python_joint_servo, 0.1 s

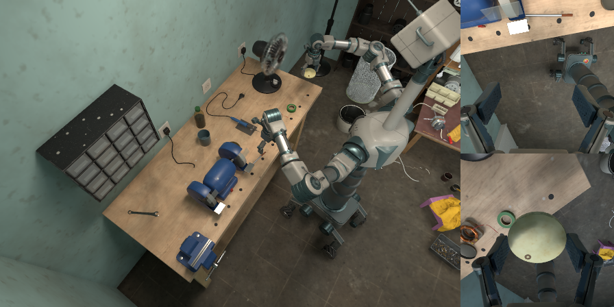R joints 110 33 -94 79 -77 99 -111, 559 -196 238, 0 -1 -100, -40 -92 1, 79. L joints 7 117 17 111 123 -99 27, 336 416 324, 0 0 -100, 0 -100 0, 96. Torso joints 367. Base. Camera -106 1013 1472, 40 -33 -86, -68 -73 -4
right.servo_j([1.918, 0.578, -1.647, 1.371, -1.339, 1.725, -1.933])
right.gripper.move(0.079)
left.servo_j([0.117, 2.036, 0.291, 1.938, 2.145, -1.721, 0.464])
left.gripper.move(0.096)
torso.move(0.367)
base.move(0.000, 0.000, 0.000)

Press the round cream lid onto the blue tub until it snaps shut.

right.servo_j([1.918, 0.562, -1.648, 1.361, -1.340, 1.728, -1.927])
right.gripper.move(0.070)
left.servo_j([0.120, 2.023, 0.281, 1.927, 2.135, -1.727, 0.450])
base.move(0.007, 0.020, 0.026)
